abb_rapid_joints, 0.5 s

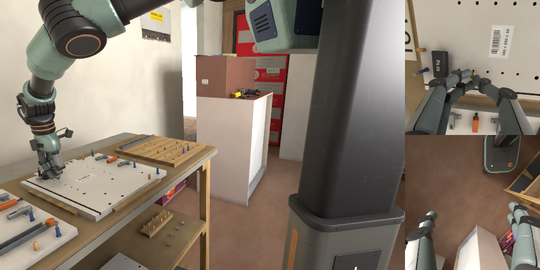R joints -16 87 130 78 -80 -50, 351 -379 280, 0 0 -100, 0 100 0, 126, tips 0 -75 146, 12 74 147, -12 74 147. L joints -25 67 54 92 -51 10, 253 730 66, 11 2 -99, -60 -79 -8, 0, tips 0 8 145, 12 -9 147, -12 -2 145. Torso joints 900. Base. Camera -464 361 393, 95 -15 -29, -16 -99 0
T_ROB_R: MoveAbsJ [-15.6,87.3,129.5,78.0,-79.7,-49.7], vmax, fine, tool0;
T_ROB_R: g_MoveTo 126.1;
T_ROB_R: Set_thumb [0.0,-74.9,145.6];
T_ROB_R: Set_index [11.5,73.6,146.7];
T_ROB_R: Set_middle [-11.5,73.6,146.7];
T_ROB_L: MoveAbsJ [-25.0,67.2,54.2,91.6,-51.3,10.0], vmax, fine, tool0;
T_ROB_L: g_MoveTo 0.0;
T_ROB_L: Set_thumb [0.0,8.0,144.8];
T_ROB_L: Set_index [11.5,-9.0,146.5];
T_ROB_L: Set_middle [-11.5,-1.5,144.6];
Set_torso [900.2];
Set_base [0.0,0.0,0.0];

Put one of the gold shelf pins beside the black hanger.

T_ROB_L: MoveAbsJ [-20.9,64.1,51.2,87.9,-52.5,8.4], vmax, fine, tool0;
T_ROB_L: Set_thumb [0.0,2.3,141.8];
T_ROB_L: Set_index [11.5,-1.4,143.6];
T_ROB_L: Set_middle [-11.5,0.5,143.5];
Set_base [0.1,0.2,0.0];
